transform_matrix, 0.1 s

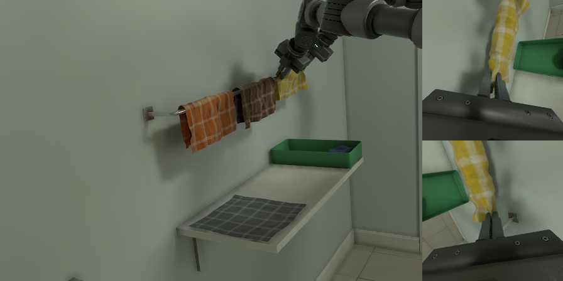R 741 -368 1178, 71 1 -70, 70 1 71, 2. L 738 -181 1174, 66 -38 -65, -71 0 -71, 10. Base. Camera 41 1253 1339, 57 -79 -23, -82 -56 -12
right matrix: -0.012 0.703 0.711 0.741 1.000 0.007 0.010 -0.368 0.002 0.712 -0.703 1.178; gripper: 0.002
left matrix: -0.263 -0.707 0.657 0.738 -0.927 -0.005 -0.376 -0.181 0.269 -0.707 -0.654 1.174; gripper: 0.010
base: 0.000 0.000 0.000

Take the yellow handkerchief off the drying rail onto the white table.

right matrix: -0.011 0.709 0.705 0.739 1.000 0.008 0.008 -0.369 0.000 0.705 -0.709 1.176; gripper: 0.004
left matrix: -0.262 -0.708 0.656 0.738 -0.927 -0.003 -0.374 -0.181 0.267 -0.706 -0.656 1.175; gripper: 0.008
